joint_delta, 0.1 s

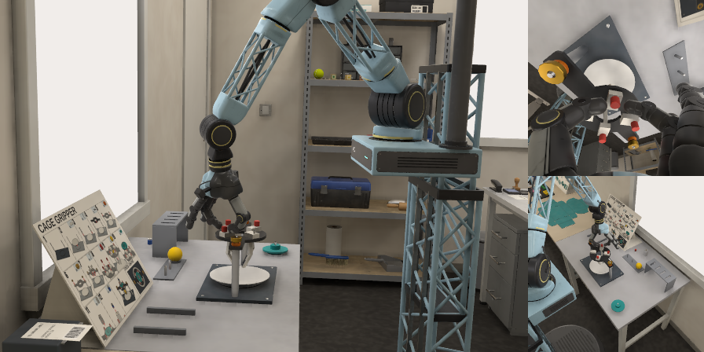R joints -44 46 -20 112 13 34 56, 571 235 168, -8 -19 -98, 78 -62 6, 25, tips 0 -26 158, 30 105 171, 0 22 160, -30 105 171. Torso joints 650. Base. Camera 515 1873 574, -3 -99 -15, -100 2 3

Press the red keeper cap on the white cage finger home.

R497493497503498505501505t500499500i500515490m500503500r500516489 B500500500
